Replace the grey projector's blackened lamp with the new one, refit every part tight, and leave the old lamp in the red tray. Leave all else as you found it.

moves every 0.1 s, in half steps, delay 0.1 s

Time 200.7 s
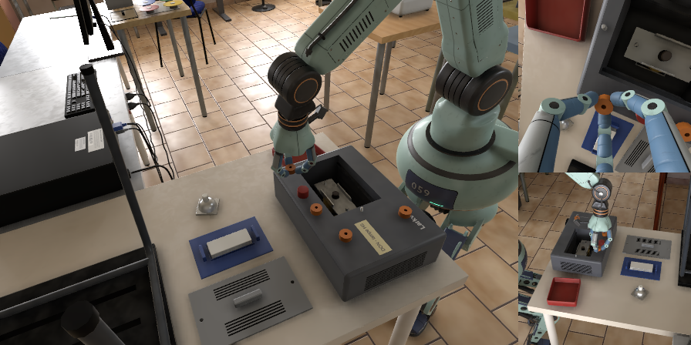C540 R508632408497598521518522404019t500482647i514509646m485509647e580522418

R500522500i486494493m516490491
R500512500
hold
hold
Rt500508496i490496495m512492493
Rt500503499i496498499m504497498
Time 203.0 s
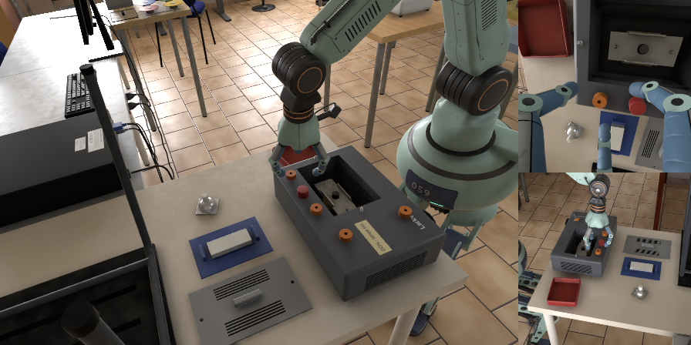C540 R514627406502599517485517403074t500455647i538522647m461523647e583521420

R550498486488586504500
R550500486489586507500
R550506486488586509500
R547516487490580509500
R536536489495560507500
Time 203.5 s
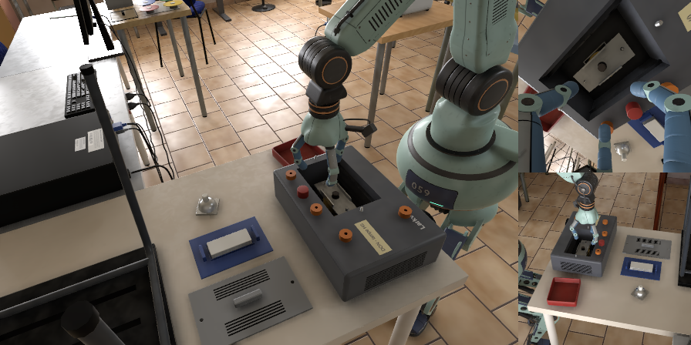C540 R528628402503600503418504443075t500454647i539523647m460523647e593516423

R522550493497538503500
R508546496497518501500
R502530501
R502514501
R500504500
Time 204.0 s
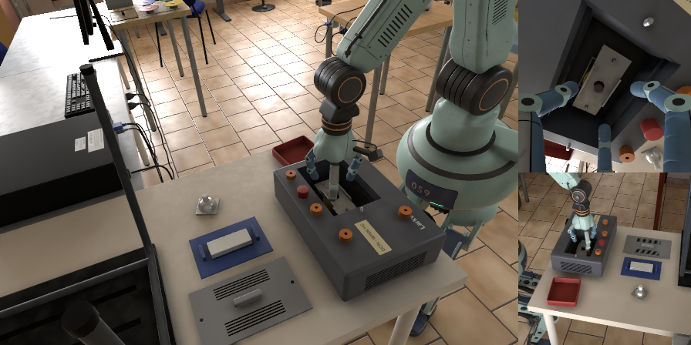C540 R532638400500600500406500465075t500454647i539523647m460523647e592517422

hold
hold
R500508500
R500516500
R500526500
R500534500
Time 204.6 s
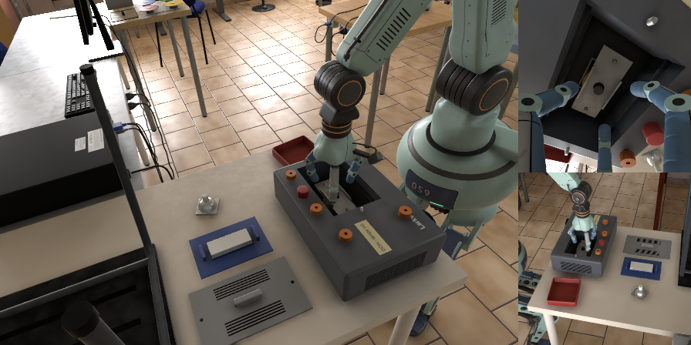C540 R532640400500600500406500465075t500454647i539523647m460523647e591517422

R500530500
R499522502
R499518502
R500514500
R500508500
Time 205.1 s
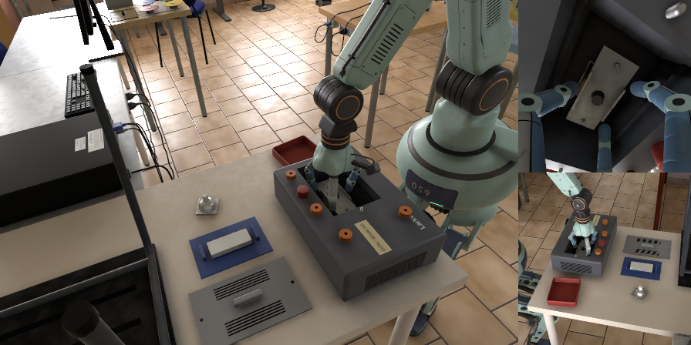C540 R532648400500600500406500465075t500454647i539523647m460523647e586520420

hold
hold
Rt500505500i496497500m504497500
hold
Rt500505500m504497500
Rt500506500i496498500m505498500
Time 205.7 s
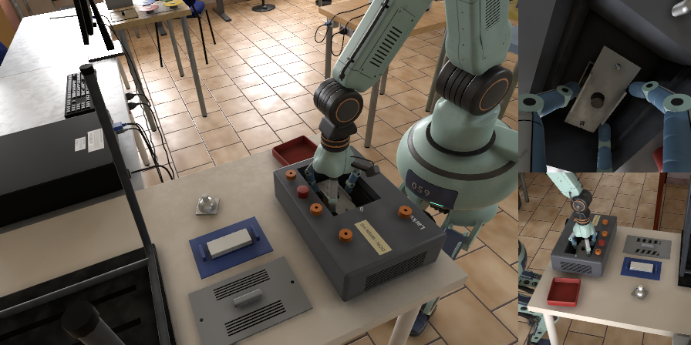C540 R532649400500600500406500465069t500457647i537521647m463521647e585520419

Rt500501500i495498500m505498500
Ri499500500m505498500
Rt500504499i497498499m503498499
Rt500510498i492495498m508495498
Rt500515496i486491496m512492496
Ri486491496m513491496
hold
Rt500513497i488490496
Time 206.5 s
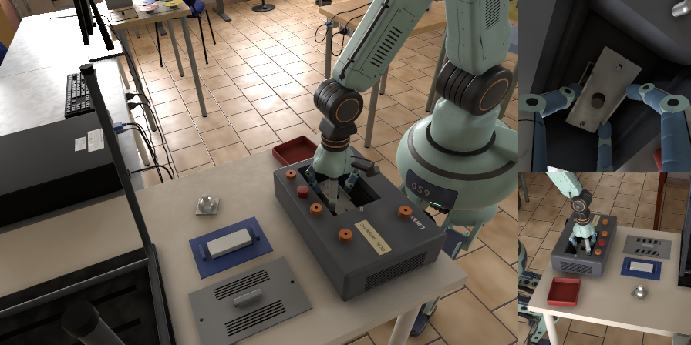C540 R532649400500600500406500465062t500460647i533520646m467520646e585520419

Ri496491498
Ri497490498m511490496
hold
R501498498
R501488498i498490499m510489497
R501474498500498500500
R501450498
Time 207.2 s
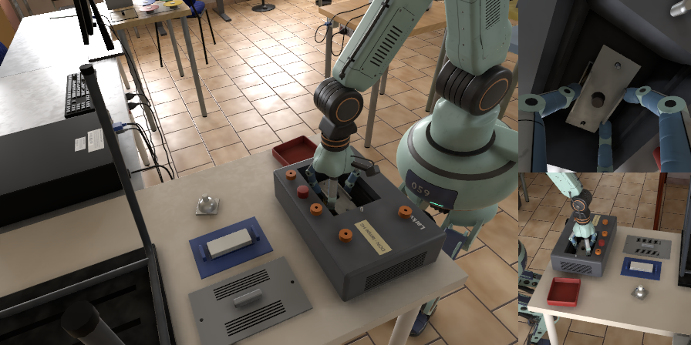C540 R532648400500600500406500465058t500459647i528519645m469519646e586520420

R501430498i498489498m509489497
R503420491m506488497
R510422478
R520448450
R530476422i497491498m505487497
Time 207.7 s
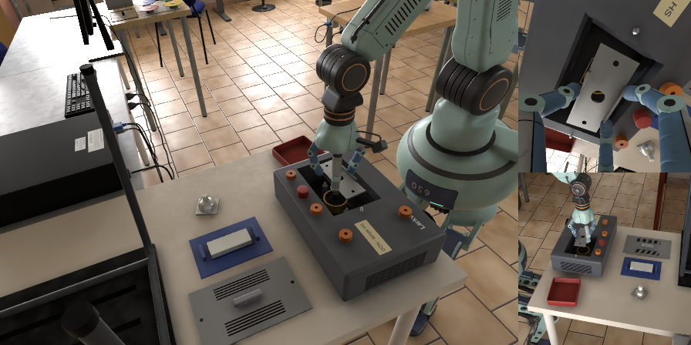C540 R533630398500600500407500465058t500458647i530517646m470520646e598515424

R537492403
R540498393
R542500394498502499500
R538502405i498491498m504487497
R527514429
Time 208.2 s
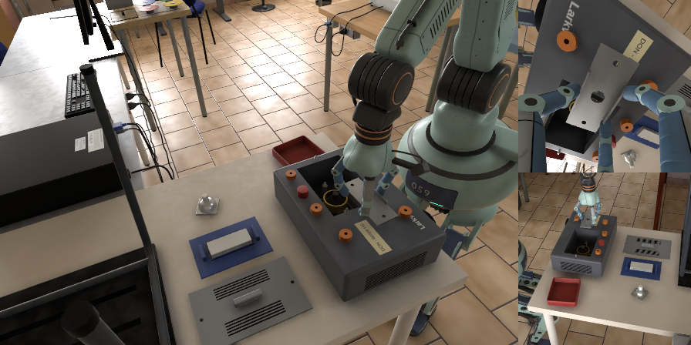C540 R543626372499600501406500465058t500458647i529517646m470519646e597516420

R517528453
R509534476
R503536492
R500530500
R499522502
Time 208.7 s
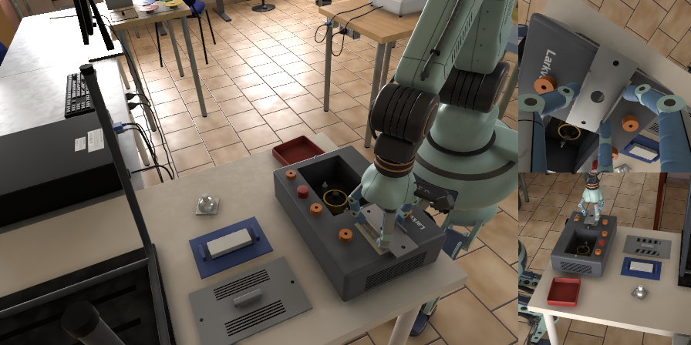C540 R547633360500600501406500465058t500458647i529517646m470519646e593519413

R499510502
hold
hold
Rt500508499i499496500m503495499
Rt500501500i499500500m501500500
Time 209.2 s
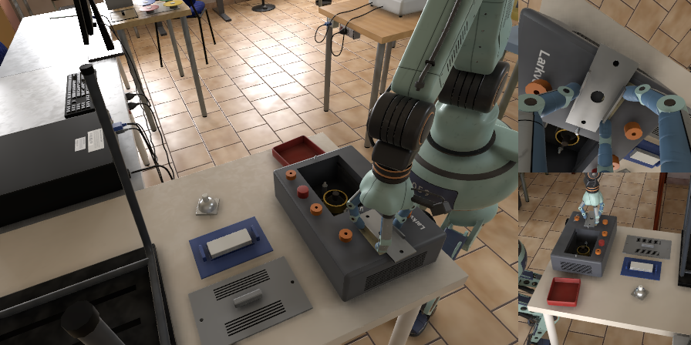C540 R547636361500600500406500465058t500458647i529517646m470519646e592519412

Rt500498500i502501500m498501500
Rt500496500i504502500m496502500
Rt500494500i510505500m491504500
Rt500494499i510505500m491503500
Rt500499499i507504500m494502500
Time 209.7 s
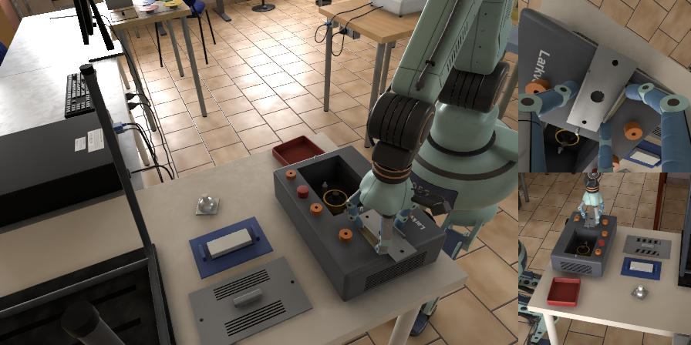C540 R547636361500600500406500465070t500453647i535521646m465522646e592519412

Rt500502500
hold
hold
R500494500t500501500
R500484500
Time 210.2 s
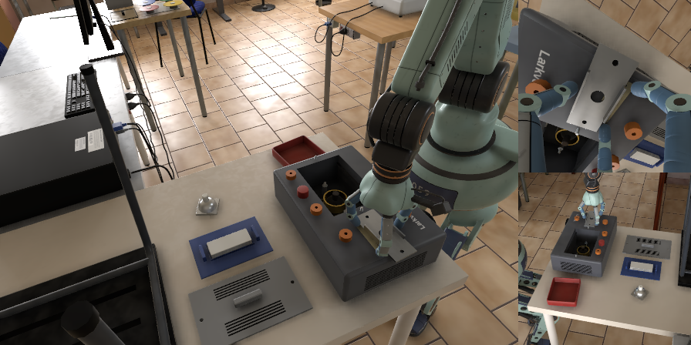C540 R547636361500600500406500465076t500453647i540523646m461523646e592519412

R500470500t500512499i490494500m510494500
R499458502t500512500
R497464509t500512500i490494500m510494500
R493480525t500512500i490494500m510494500
R486492544t500512500i490494500m510494500
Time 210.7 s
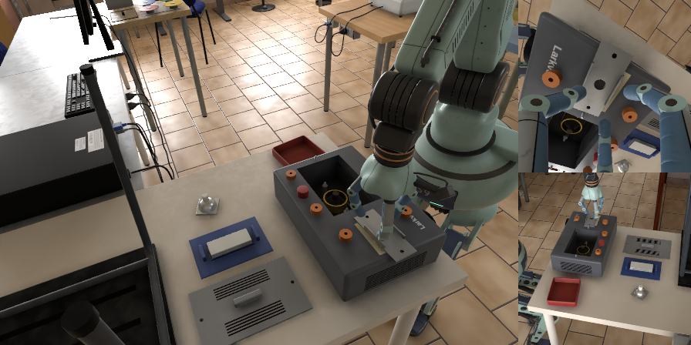C540 R546628362500600500406500465053t500466647i530518646m470518647e595517416

R479498565t500512500i490494500m510494500
R475500580t500505500i491495500m504497500
R472500590t500504500i496498500m504497500
R470500591t500501500i500499500m501499500
R470502589t500505498i497498498m506497498
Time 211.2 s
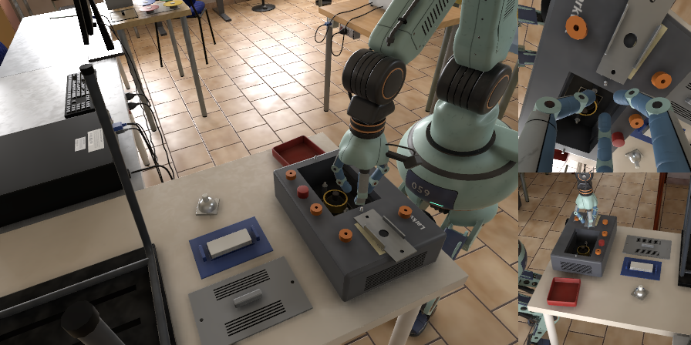C540 R540627383500600499406500465028t500478647i519511646m480512647e599515423

R475510582t500501500i498499500m502499500
R479518565502498501500t500503499i495497498m505497498
R486532544t500506498i491495497m508495497
R492546523t500499501i501501501m499500501
R497546509i503502502
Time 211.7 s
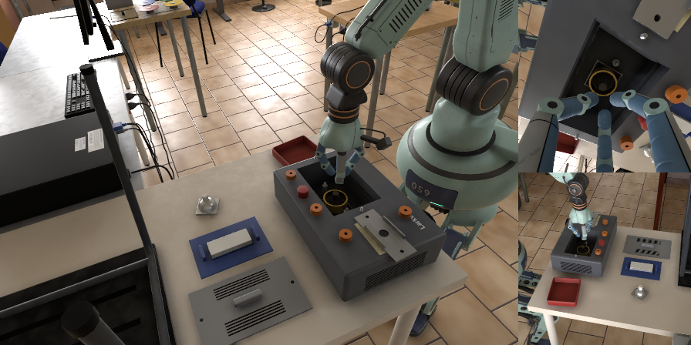C540 R535631400500600500407500464018t500482645i515508645m485509645e599515425

R499534504502500501500m495503502
R500518500
R501508498
R500502500
hold
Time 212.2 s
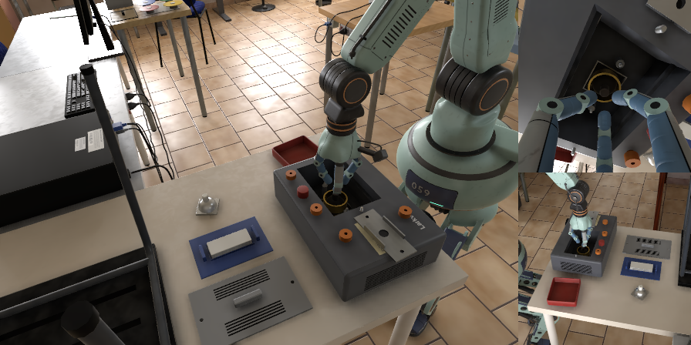C540 R534639401500600501407500464024t500480647i517510647m482510646e594516423

hold
R500512500
R501524498
R501530498
R500530500
R500526500
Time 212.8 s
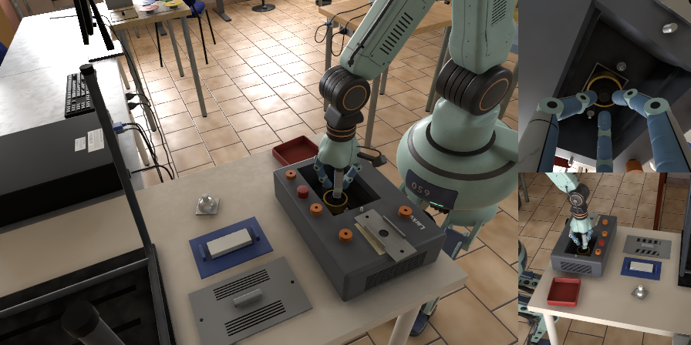C540 R534644401500600501407500464024t500480647i517510647m482510646e591517421

R498518499
R500510500
hold
hold
R500500500t500506500i496497500m504498500
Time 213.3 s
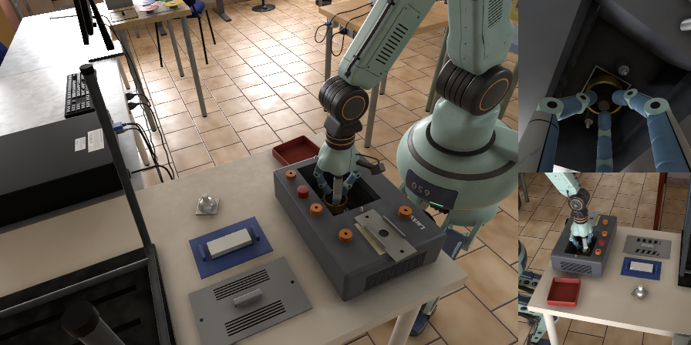C540 R534648401500600501407500464024t500480647i517510647m482510646e588519420

hold
Rt500506500i496497500m504498500
Rt500506500i495498500m504498500
Rt500501499i495498500m504498500
Ri495498500m502499500
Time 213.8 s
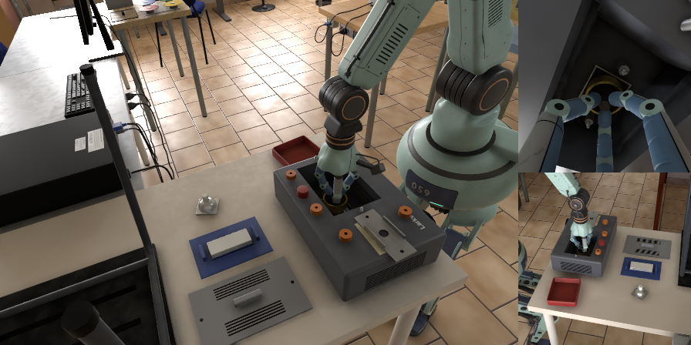C540 R534648401500600501407500464013t500486648i513507647m486508647e588519420

Rt500505498i496497498m504497498
Rt500510496i492495494m509495495
Rt500513495i489493492m512493493
Rt500510495i491495494m510494494
Rt500509496
Ri491494495
Ri490494494
hold
Ri490493494m510493494
R500498500t500510496m511493494
R500488500i489493494
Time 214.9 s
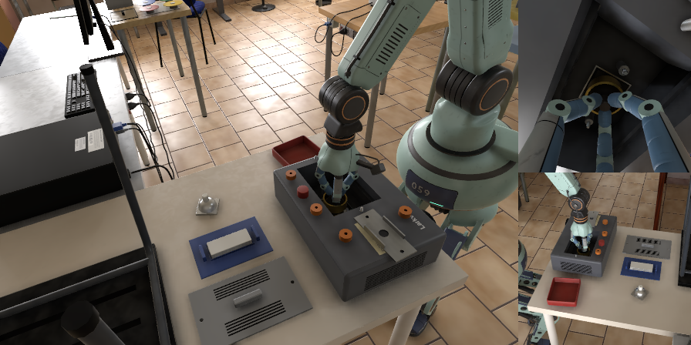C540 R534648401500600501407500464011t500488647i511507646m488508646e588519420

R500472500t500510495
R500448500i489493493m511492493
R500426500
R499406502t500511494i488492492m512491492
R497398508500502500500i487492492m513491492
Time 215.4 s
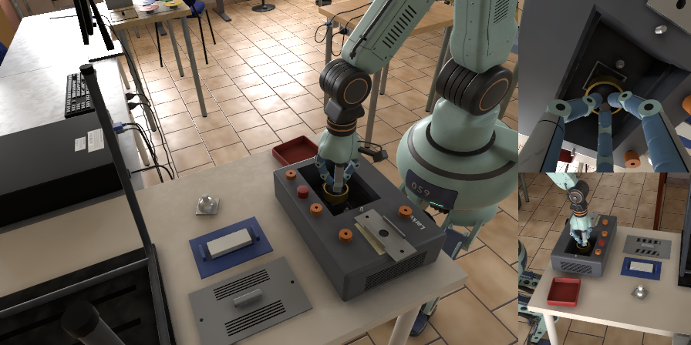C540 R534637401500600500407500464010t500488647i511507646m488508646e595516423

R491420531500504500500
R484452558501508498500
R472478585501512498500
R464494606500514500500
R465502615502516501500
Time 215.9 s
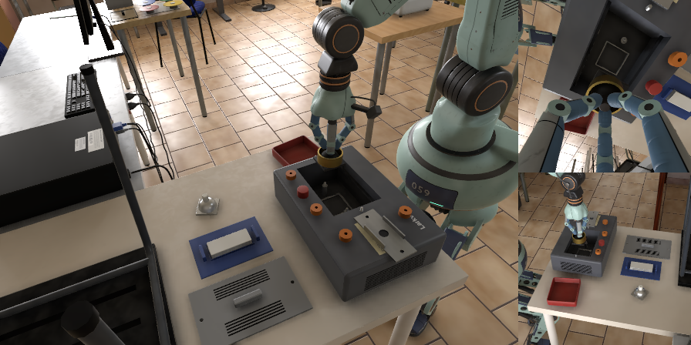C540 R531619413500600500405500470010t500488647i511506646m488508646e605513428

R465502617502516501500
R465506617502516501500
R465514615502514501500
R469540599503512499500
R474568578504510499500
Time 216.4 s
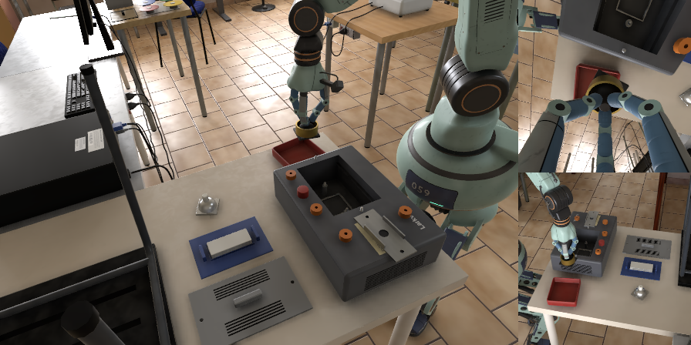C540 R521620445500600499401500484010t500488647i511506646m488508646e596515429

R485586548504508501500
R495586520
R501564504
R500538500
R500518500
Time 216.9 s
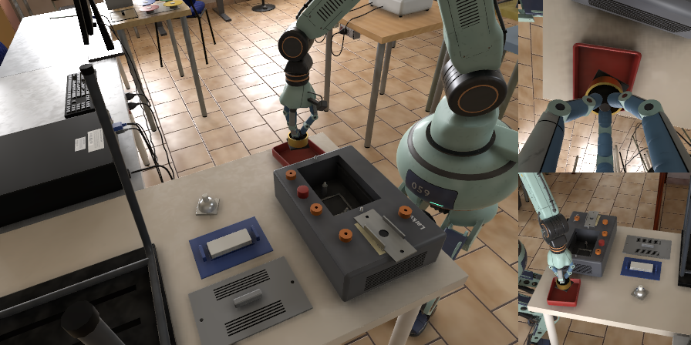C540 R518640456501600500401501490010t500488647i511506646m488508646e580520434

hold
Rm513490492
hold
hold
R503506499
R505516498
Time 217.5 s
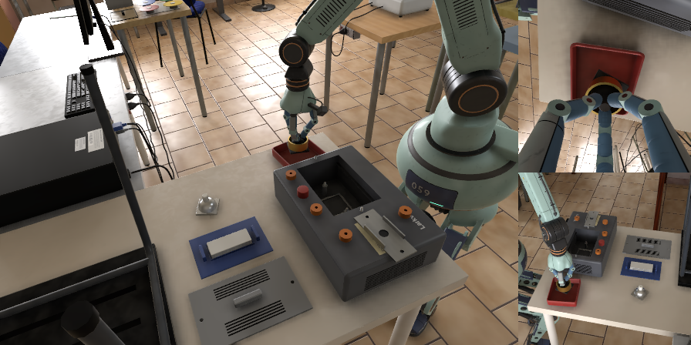C540 R518642457500600501401500490010t500488647i511506646m488508646e579521434

R505528498
R503534499
R500530500
R499522502
R500516500
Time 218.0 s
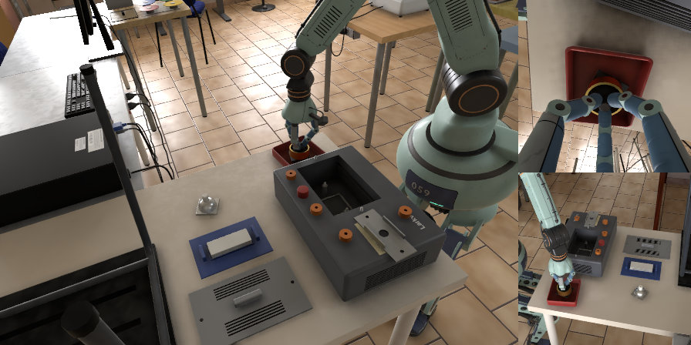C540 R519650456500600501401500490010t500488647i511506646m488508646e575523435

R500514500
hold
hold
hold
Rt500508496i491494495m510492494
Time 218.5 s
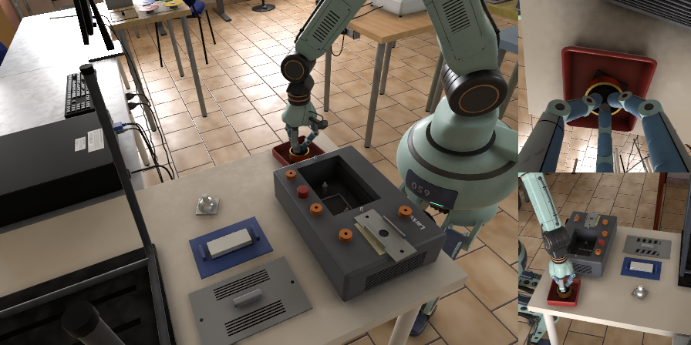C540 R519652456500600501401500490010t500488647i511506646m488508646e573524435

Rt500503499i497498498m503497498
Rt500499500i501501500m499501500
Rt500497500i503502500m497502500
Rt500495500i504502500m496502500
Rt500481499i515508500m485508500
Rt500473499i522513500m477513500
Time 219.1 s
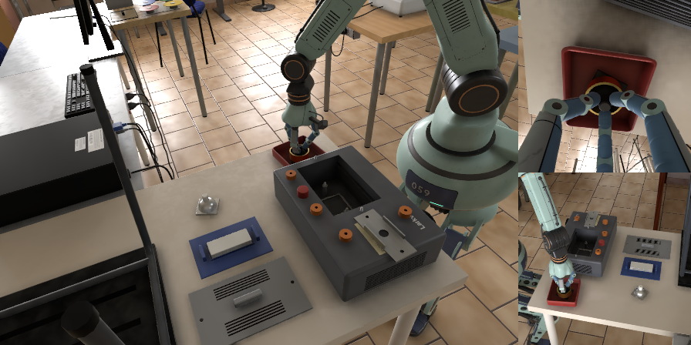C540 R519652456500600501401500490018t500483647i515508646m484510646e573524435

Rm481510500
Rt500488500m489506500
Ri505503500
hold
hold
R499510502
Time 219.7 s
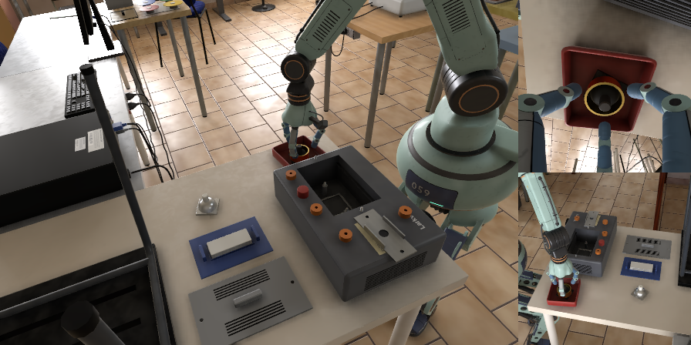C540 R519652456500600501401500490066t500458646i535521646m465520647e573524435

R499518504
R499522502
R500518500
R500510500
R500504500
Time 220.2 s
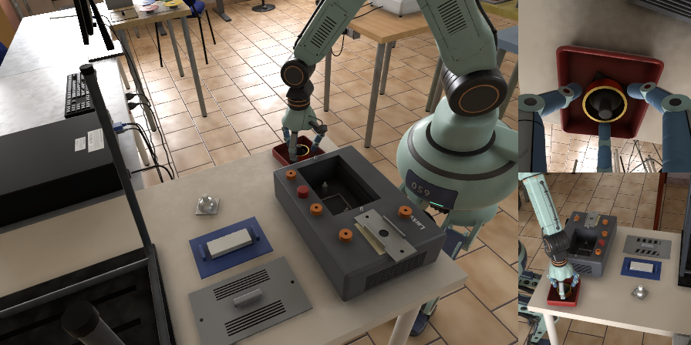C540 R518656457500600501401500490066t500459647i536521646m465521647e570526436

hold
Rt500505500i496497500m504497500
hold
Rt500505500m504497500
Rt500505500i496498500m505498500
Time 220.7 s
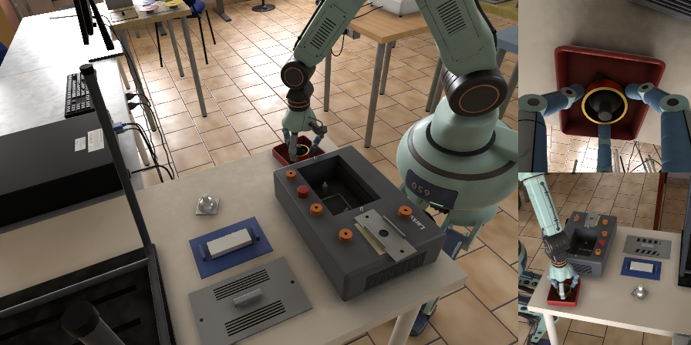C540 R518657457500600501401500490060t500462647i533519647m467519647e569526436

Rt500505500i496498500m505498500
Rt500502500i496498500m501500500
Rt500502499i496498499m504498499
Rt500507498i491495497m509494497
Rt500511497i486492496m515491495
Rt500512497i486492495m515491495
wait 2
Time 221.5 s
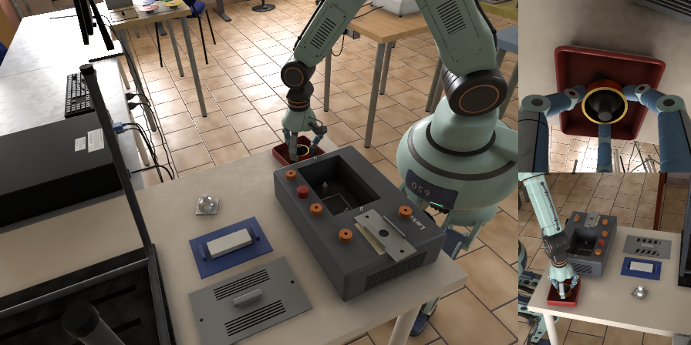C540 R518657457500600501401500490052t500466647i530517646m470517647e569526436

R500486500
R500472500
R500454500
R498442499
R489448494
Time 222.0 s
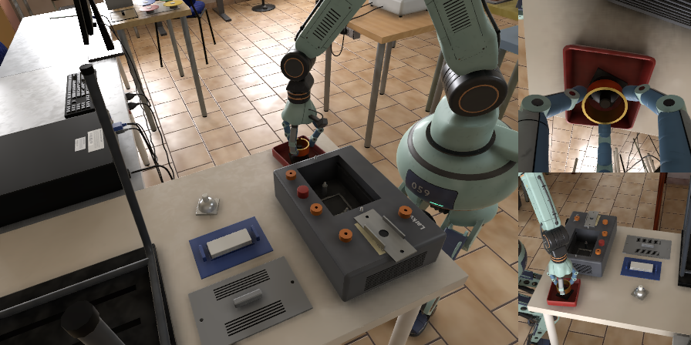C540 R518649457500600501401500490052t500466647i529517646m470517647e573523435

R478464486500498500500
R456482469498496499500
R433494455500496500500
R413502441500494500500
R401502433500492500500
